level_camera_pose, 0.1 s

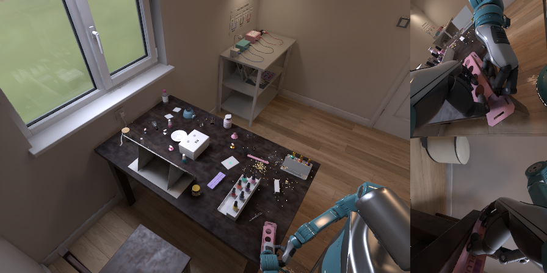R 333 1306 451, -74 64 20, -26 0 -97, 22, tips 16 21 106, 17 72 107, 6 43 74. L 306 1276 440, 0 100 -1, -26 -1 -97, 16, tips 17 -26 107, 17 -69 108, 6 -44 74. Base. Camera 2058, 0 71 71, 100 0 0
R583826363426564520474500403022t500500500i500500500m500500500 L577819360500600499474499403016t500500500i500500500m500500500 B500500500

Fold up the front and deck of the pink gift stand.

R583827363426564520474501403021t502500501 L577820360500600499474499403016i499499500m500500499
